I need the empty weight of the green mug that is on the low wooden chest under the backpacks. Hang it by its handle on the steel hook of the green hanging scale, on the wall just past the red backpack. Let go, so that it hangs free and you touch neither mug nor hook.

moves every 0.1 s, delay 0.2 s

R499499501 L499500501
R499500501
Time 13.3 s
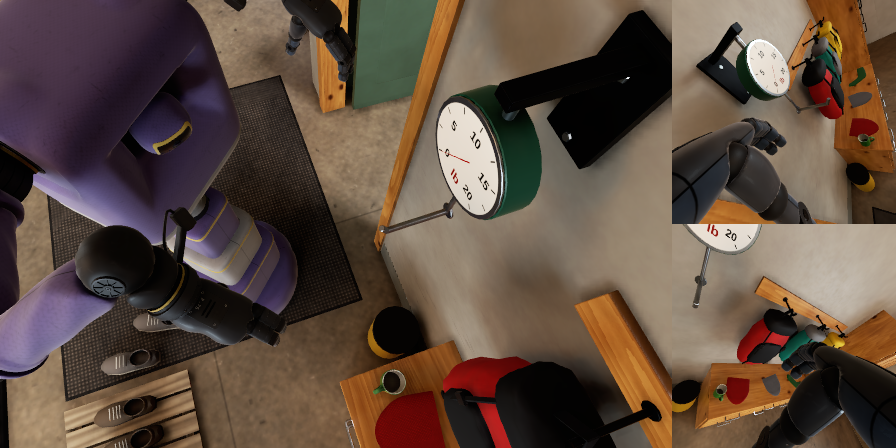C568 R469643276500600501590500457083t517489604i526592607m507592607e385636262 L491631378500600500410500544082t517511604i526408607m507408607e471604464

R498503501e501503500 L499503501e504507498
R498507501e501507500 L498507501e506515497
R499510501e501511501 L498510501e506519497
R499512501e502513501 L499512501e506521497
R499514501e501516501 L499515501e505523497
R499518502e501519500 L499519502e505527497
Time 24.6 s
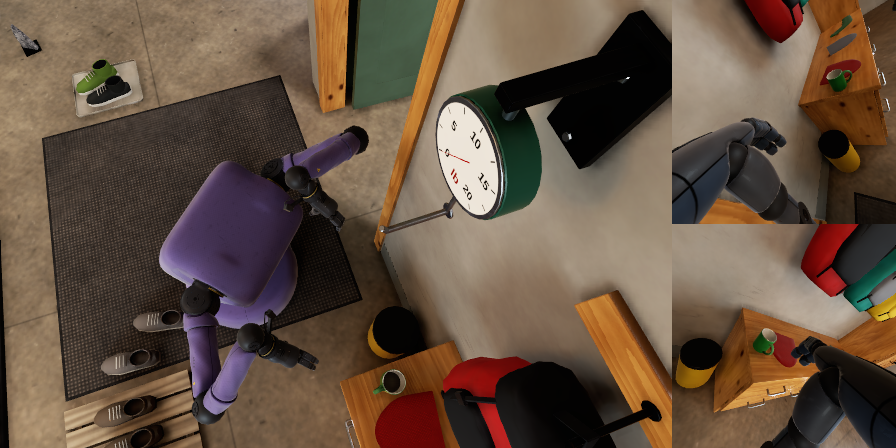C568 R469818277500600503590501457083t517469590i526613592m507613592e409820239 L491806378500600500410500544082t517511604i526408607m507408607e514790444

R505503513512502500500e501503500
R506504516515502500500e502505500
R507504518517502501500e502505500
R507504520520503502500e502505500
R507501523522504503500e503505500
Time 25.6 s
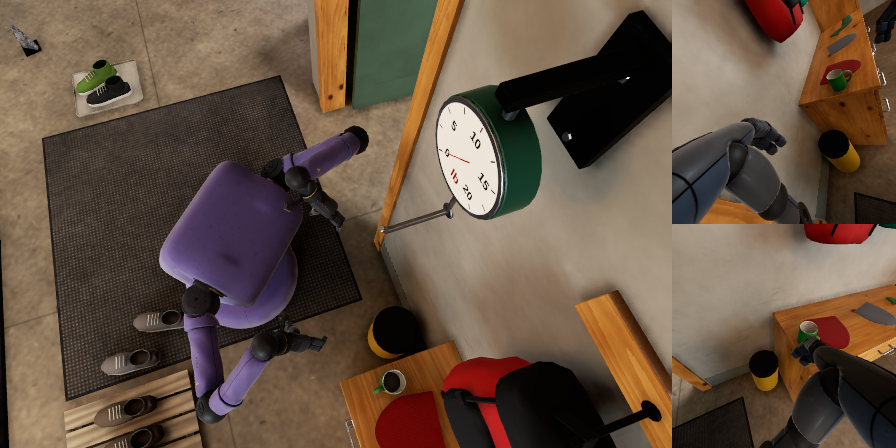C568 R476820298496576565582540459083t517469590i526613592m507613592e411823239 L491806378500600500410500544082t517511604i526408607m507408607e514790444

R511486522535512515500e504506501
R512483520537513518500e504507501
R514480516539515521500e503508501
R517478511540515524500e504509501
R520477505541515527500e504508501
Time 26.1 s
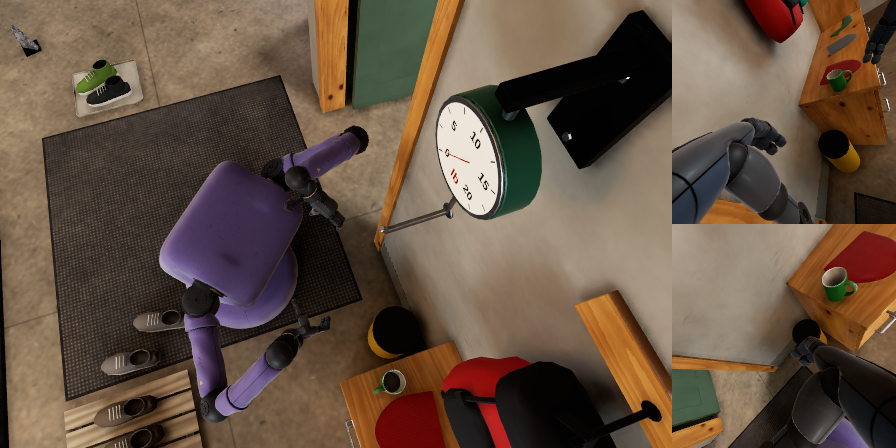C568 R482811311501518598556581484083t517469590i526613592m507613592e413826240 L491806378500600500410500544082t517511604i526408607m507408607e514790444

R525478499543515530500e504509501
R528480492544515533500e503509501
R531482485545514536500e504509502
R534487478546513537500e504510502
R536493472547513539500
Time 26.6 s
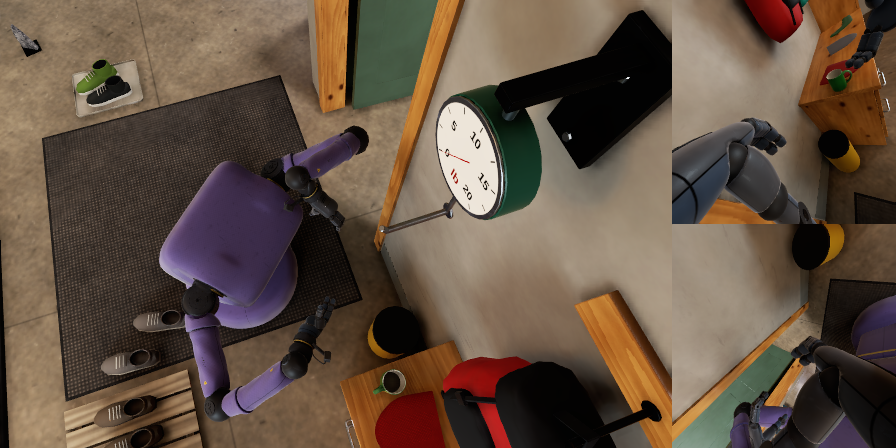C568 R497798310539454580507588548083t517469590i526613592m507613592e414830240 L491806378500600500410500544082t517511604i526408607m507408607e514789444

R539499467548512540500
R540502464549511538500
R540502465547512533500e509503503
R538500467542514527500
R536498470538514523500
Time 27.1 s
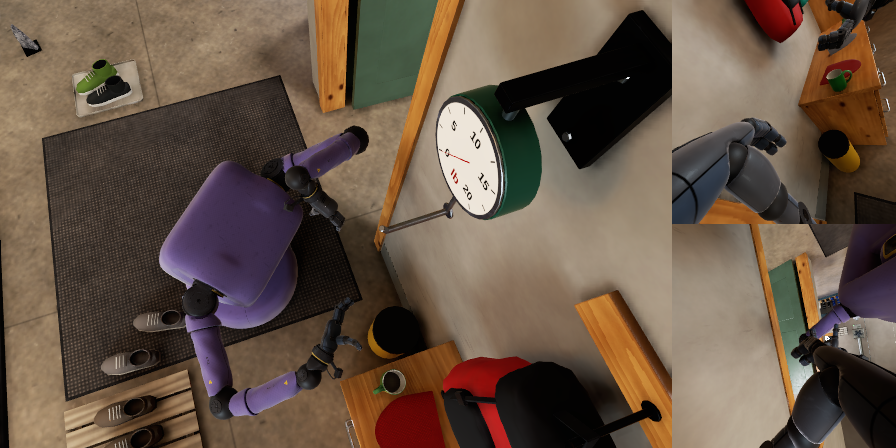C568 R520796291589458519484510598083t517469590i526613592m507613592e417834241 L491806378500600500410500544082t517511604i526408607m507408607e514790444

R533501472536514521500
R530506472535514520500
R526511473534514519500
R523515475534514519500
R520519476533515519500
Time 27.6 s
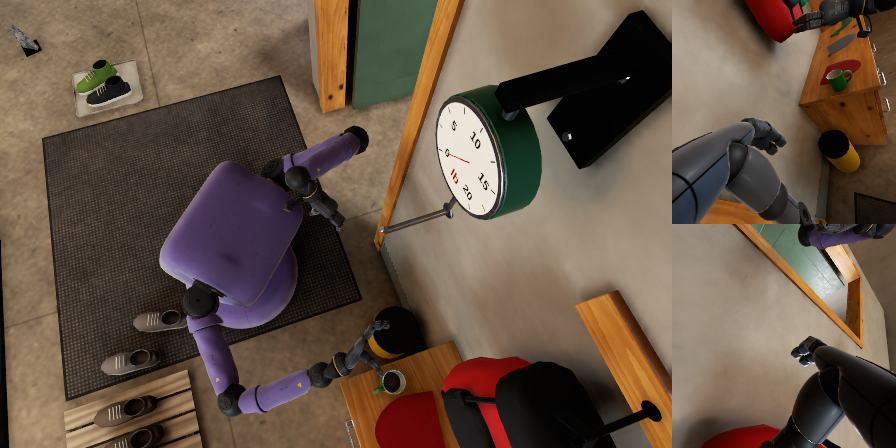C568 R539800274598502479519443580083t517469590i526613592m507613592e424831244 L491806378500600500410500544082t517511604i526408607m507408607e514790444

R516522479532515518500e514493507
R512525481531516517500e513493507
R508525484530516516500e513494507
R504526487528516516500e513494507
R501526489526517516500e513494508
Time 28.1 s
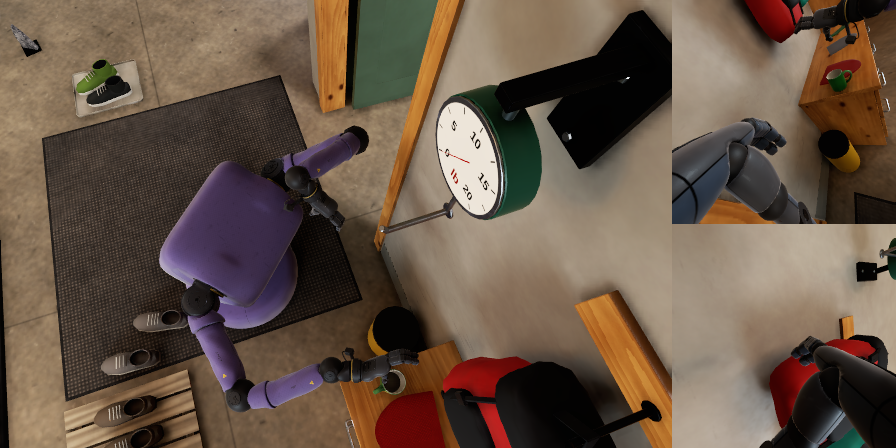C568 R549813262580552470559424526083t517469590i526613592m507613592e431827247 L491806378500600500410500544082t517511604i526408607m507408607e514790444

R498525492524517515500e512494508
R495525494522517514500e510494507
R493524496520517513500e510494507
R491522497518516512500e510495507
R489519499516515512500e509495507
